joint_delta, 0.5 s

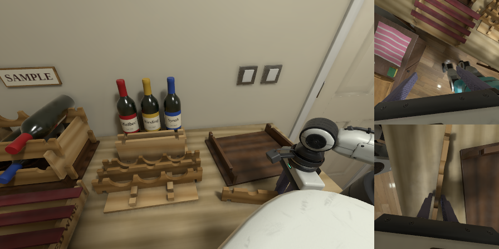R joints 96 136 -106 140 78 -85 -37, 141 -466 33, 0 0 -100, 66 -75 0, 28. L joints -10 126 45 109 135 -103 42, 320 300 358, 0 0 -100, 0 -100 0, 128. Torso joints 382. Base. Head -43 34. Camera 135 -60 509, 61 -56 -56, -68 -73 0

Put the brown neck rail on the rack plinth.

R495494466492474529504500 L500501500499500500500500 B500500500
